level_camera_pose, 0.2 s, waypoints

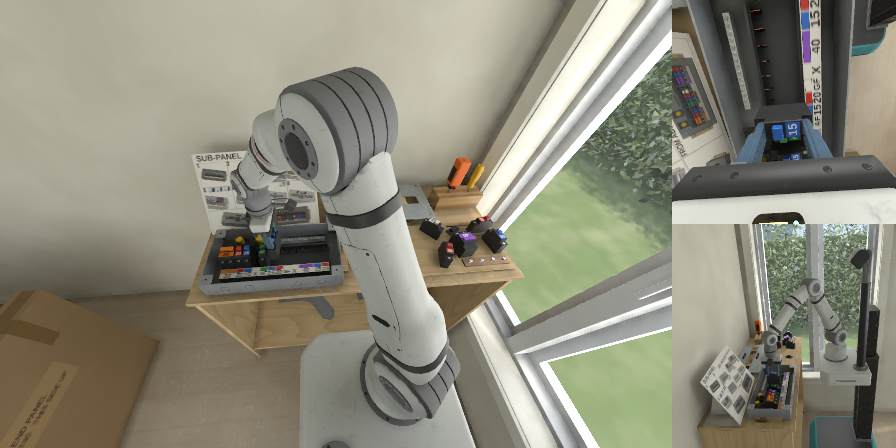R -203 559 427, 1 100 0, 5 0 -100, 45. Base. Head -5 49. Camera 694, 0 76 66, 100 0 0
R449640357501600500505500400045 B500500500 E500500

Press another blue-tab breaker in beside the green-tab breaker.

R447644357501600500509500400033
